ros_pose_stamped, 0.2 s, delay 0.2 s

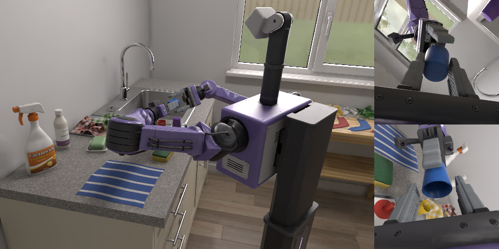R 469 49 1097, 7 99 -14, 44 10 89, 60. L 457 82 1100, 20 -98 0, 87 17 -46, 40. Base. Camera -428 911 1555, 63 -66 -41, -71 -70 4
right_pose: {position: {x: 0.4690, y: 0.0485, z: 1.0968}, orientation: {x: -0.196, y: -0.730, z: -0.643, w: 0.123}}
right_gripper: {position: 0.0604}
left_pose: {position: {x: 0.4573, y: 0.0815, z: 1.0995}, orientation: {x: 0.306, y: 0.636, z: -0.565, w: 0.428}}
left_gripper: {position: 0.0399}
base: {forward: 0.0000, left: 0.0000, turn_left: 0.000}

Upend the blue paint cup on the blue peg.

right_pose: {position: {x: 0.4766, y: 0.0024, z: 1.0968}, orientation: {x: -0.195, y: -0.727, z: -0.646, w: 0.125}}
left_pose: {position: {x: 0.4574, y: 0.0803, z: 1.0989}, orientation: {x: 0.306, y: 0.643, z: -0.560, w: 0.423}}
left_gripper: {position: 0.0373}
